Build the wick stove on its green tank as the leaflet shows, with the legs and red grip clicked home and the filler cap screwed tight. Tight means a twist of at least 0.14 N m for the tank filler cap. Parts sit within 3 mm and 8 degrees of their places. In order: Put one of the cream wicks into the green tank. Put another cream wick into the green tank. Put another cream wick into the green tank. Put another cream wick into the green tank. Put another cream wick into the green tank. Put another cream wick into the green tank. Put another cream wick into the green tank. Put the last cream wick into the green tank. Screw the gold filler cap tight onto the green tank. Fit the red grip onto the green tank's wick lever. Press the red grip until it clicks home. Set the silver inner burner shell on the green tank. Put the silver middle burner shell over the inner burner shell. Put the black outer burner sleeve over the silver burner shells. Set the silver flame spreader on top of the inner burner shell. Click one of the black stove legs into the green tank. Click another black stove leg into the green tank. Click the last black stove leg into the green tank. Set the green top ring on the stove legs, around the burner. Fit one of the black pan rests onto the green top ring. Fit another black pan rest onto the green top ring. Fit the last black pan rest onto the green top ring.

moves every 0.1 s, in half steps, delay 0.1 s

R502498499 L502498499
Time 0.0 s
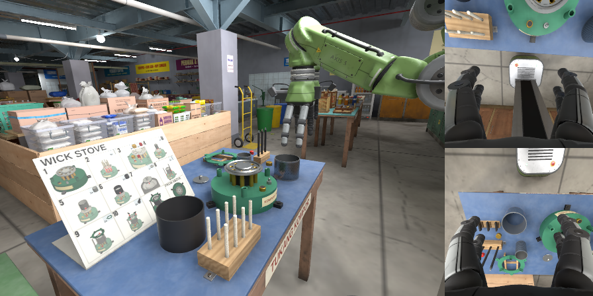C516 R584534470500600500449500414126t518426647i518574647m482574647r482426647e644499431 L551534399500600500551500586126t518574647i518426647m482426647r482574647e599500345

R502494499 L502494499
R502480499e500482500 L502480499e500482500
R501464497e500466500 L504464498e500466500
R501454497e500456500 L502454499e500458500
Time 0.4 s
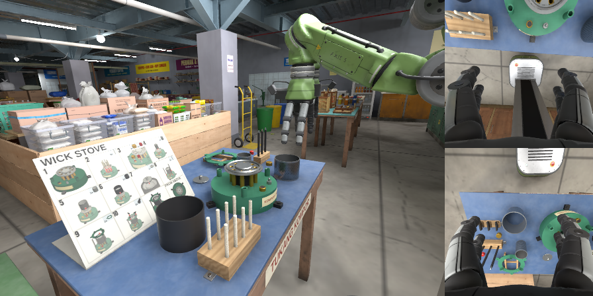C516 R584531470500600500449500414126t518426647i518574647m482574647r482426647e644498431 L551532399500600500551500586126t518574647i518426647m482426647r482574647e599498345

R504460498e502460499 L501460497e500460500
R504474498e502474499 L501474497e500474500
Le504488498
L502498499
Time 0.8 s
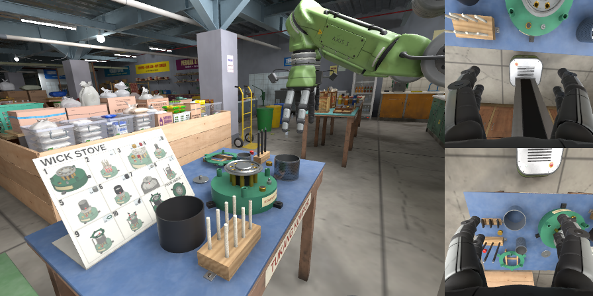C516 R584525470500600500449500414126t518426647i518574647m482574647r482426647e644490431 L551525398500600500551500586126t518574647i518426647m482426647r482574647e599491345

hold
hold
hold
R493514479500516500500t500505500i500495500m500495500r500505500 L475500495500494500500
R484532457500532500500t500510500i500490500m500490500r500510500 L441500491500490500500
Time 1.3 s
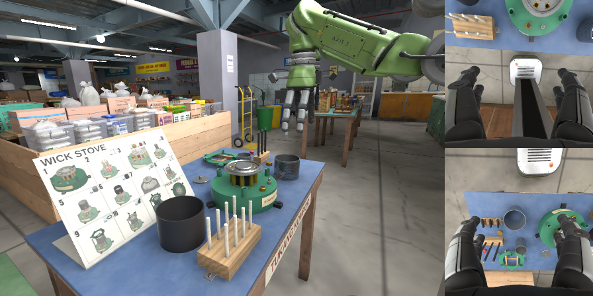C516 R584525470500600500449500414126t518426647i518574647m482574647r482426647e644490431 L551525399500600500551500586126t518574647i518426647m482426647r482574647e599490344

R473552433500550500500t500511500i500489500m500489500r500511500 L405502483500484500500
R465566419500564500500t500509500i500489500m500489500r500511500e506552486 L382504475501478502500e467498520
R461574410500570500500t500507500i500489500m500489500r500511500 L374504463501476502500
R461574405501572502500t500505500i500489500m500489500r500511500e502542487 L374502452500476500500
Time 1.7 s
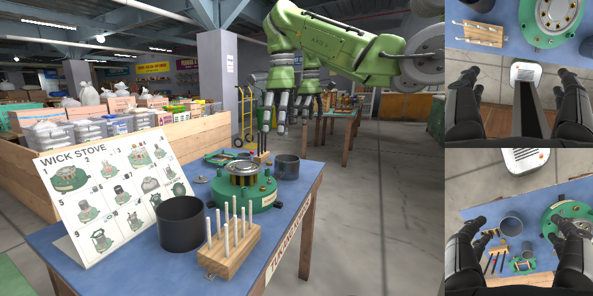C516 R579535458501600500423501436107t518439647i518561647m482561647r482439647e645499429 L534526396500600500542500591126t518574647i518426647m482426647r482574647e590489350

R461574405499574503500t500505500i500489500m500489500r500511500 L382502436501476502500
R462576404497574504500t500506500i500489500m500489500r500511500 L390502423500476504500
R462572407499572503500t500508500i500489500m500489500r500511500 L407504407499476503500
R464568412499568503500t500509500i500489500m500489500r500511500e481532490 L423502391499476503500
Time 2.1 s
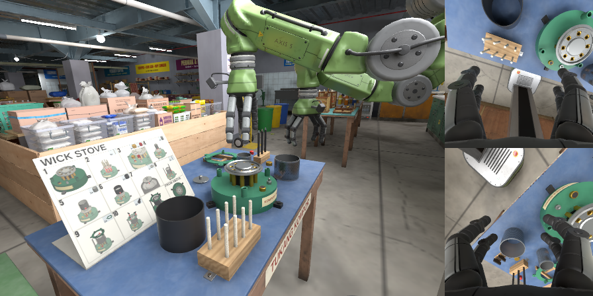C516 R570551439501600501401501483086t518446647i518547647m482547647r482453647e643509427 L509527384501600501525499597126t518574647i518426647m482426647r482574647e575487353

R471554429499556503500t500509500i500489500m500489500r500511500e493508495 L446504379499476503500e477494465
R482538449497540504500t500509500i500488500m500488500r500512500 L467504370499476503500
R492518472497520504500t500508500i500488500m500488500r500512500 L490504367499476503500
Rt500510500i500487500m500487500r500513500 L505504366498476501500
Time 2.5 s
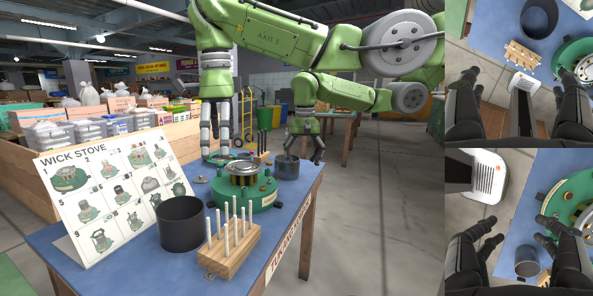C516 R564562424501600501403500523061t518457647i518534647m482534647r482466647e640513425 L496528360501600501509499600126t518574647i518426647m482426647r482574647e569485346

Rt500512499i500487499m500487499r500513499 L519502367498476501500
Rt500512499i500494499m500494499r500506499 L529504373498476501500
R501500502500500500500t500512500i500495500m500495500r500505500 L533504392498480501500
Rt500511500i500497500m500497500r500503500 L528502417497486499500
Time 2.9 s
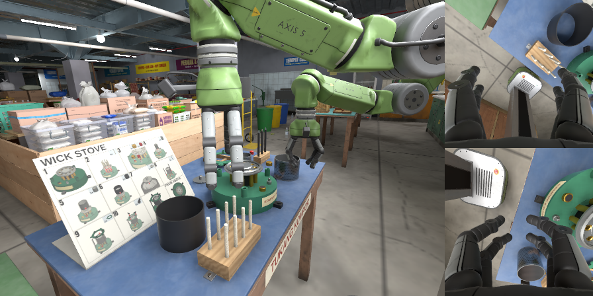C516 R564563423500600500403500526033t518471646i518520647m482520647r482480647e640514425 L498529332500600501491499600126t518574647i518426647m482426647r482574647e573486338

Rt500502499i500494498m500494498r500506498 L518502454497492499500
Rt500509497i500483494m500483494r500517494 L509500484
Rt500501500i500500501m500500501r500500501
Rt500506499i500495499m500495499r500505499
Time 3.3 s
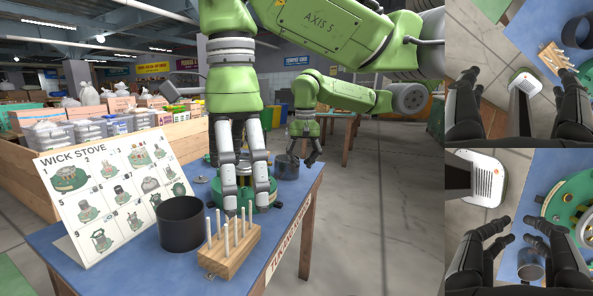C516 R564563423500600500403500526016t518481645i518512644m482512644r482488644e640514425 L502530321500600501484499599126t518574647i518426647m482426647r482574647e575487335

Rt500499502i500508503m500508503r500492503
hold
R504498500 L504496500
hold
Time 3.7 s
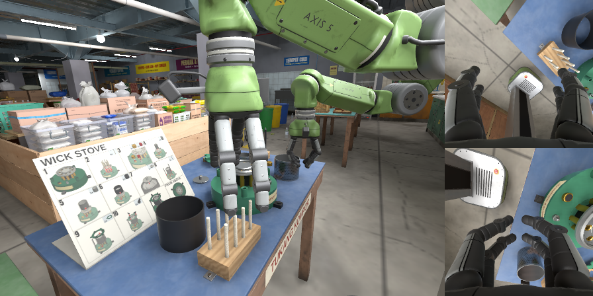C516 R564563423500600500403500526015t518483646i518514646m482514646r482486646e640514425 L502529321500600500485500599126t518574647i518426647m482426647r482574647e575487335

hold
hold
B502503500
R503498501 B507510500
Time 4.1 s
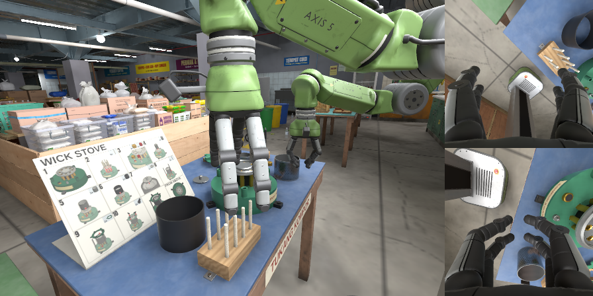C516 R564563423500600500403500526018t518483647i518516647m482516647r482484647e640514425 L502529321500600500485500599126t518574647i518426647m482426647r482574647e575487335

L502498499 B515522500
B523533500
B530543500
B535549500
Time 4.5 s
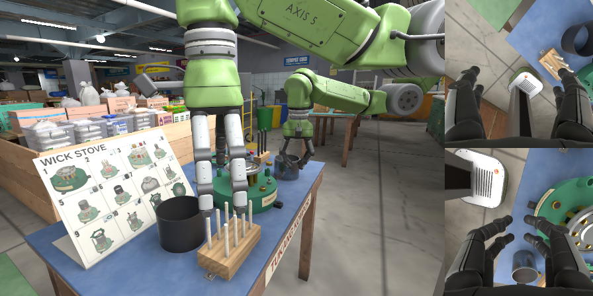C516 R554563418499600500403499526018t518483647i518516647m482516647r482484647e631514421 L493528316499600500485500599126t518574647i518426647m482426647r482574647e567486331

B537553499
B537553499
B535550500
B531544500
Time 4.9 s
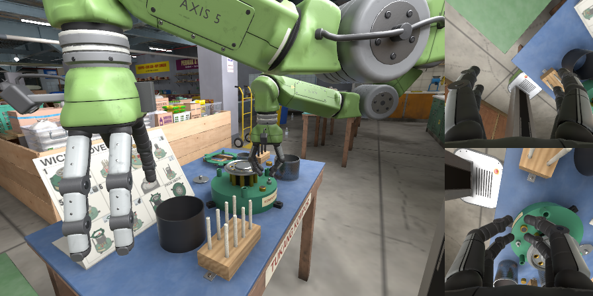C516 R528563407500600500403500526018t518483647i518516647m482516647r482484647e608514410 L466530305500600500485500599126t518574647i518426647m482426647r482574647e543486321

B525536500
B519527500
B511516500
hold
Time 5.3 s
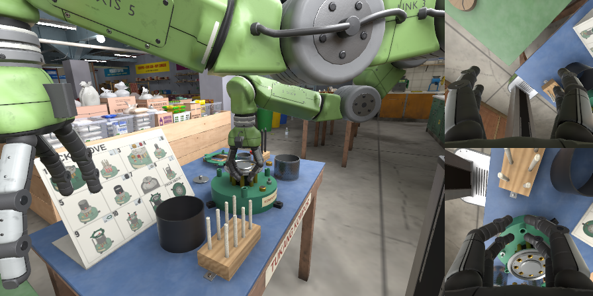C516 R512563400500600500403500526018t518483647i518516647m482516647r482484647e591514403 L450529298500600500485500599126t518574647i518426647m482426647r482574647e526486313

hold
Re496510500
hold
hold
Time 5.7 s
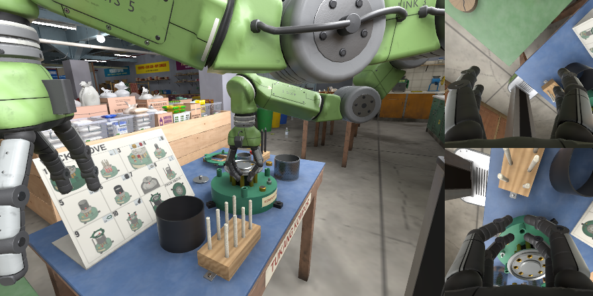C516 R513563400500600500403500526018t518483647i518516647m482516647r482484647e589514402 L451528298499600500485500599126t518574647i518426647m482426647r482574647e524486312

hold
hold
hold
hold
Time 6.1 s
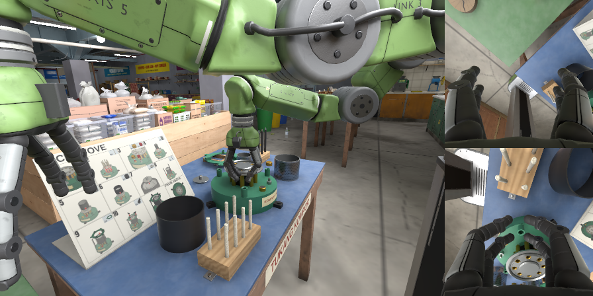C516 R512563400500600500403500526018t518483647i518516647m482516647r482484647e588514402 L450529298500600500485500599126t518574647i518426647m482426647r482574647e524486312

hold
R494502476500518500500
R481506451500538500500
R473506442500544500500
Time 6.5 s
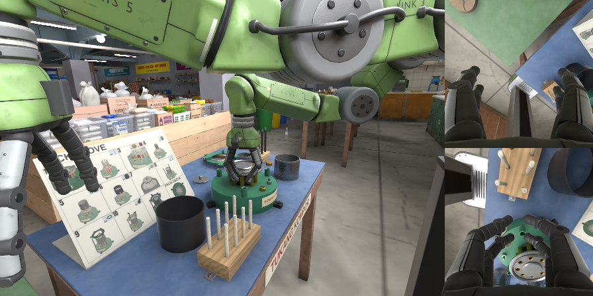C516 R511564395500600501407500538018t518483647i518516647m482516647r482484647e586515401 L451529298500600500485500599126t518574647i518426647m482426647r482574647e524486312

R477504449498540501500
R487502468498526501500
hold
hold
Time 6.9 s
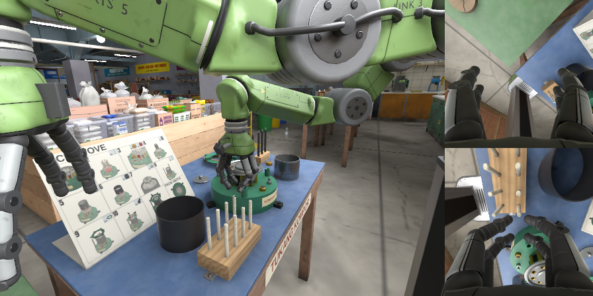C516 R507565388501600500417500555018t518483647i518516647m482516647r482484647e582515399 L450529298500600500485500599126t518574647i518426647m482426647r482574647e524486312

hold
hold
hold
hold
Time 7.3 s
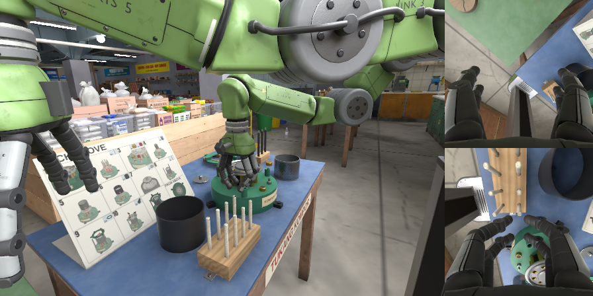C516 R507565388500600500417500555018t518483647i518516647m482516647r482484647e582515399 L451529298500600500485500599126t518574647i518426647m482426647r482574647e524486312

R500500500
hold
hold
hold
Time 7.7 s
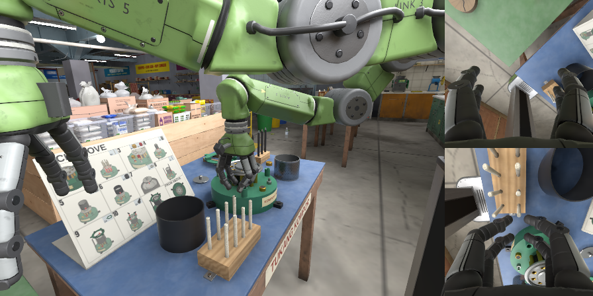C516 R507565388500600500417500555018t518483647i518516647m482516647r482484647e582515399 L450529298500600500485500599126t518574647i518426647m482426647r482574647e524486312

R503516501 L503498501
R501534502
R500538500
R501528502
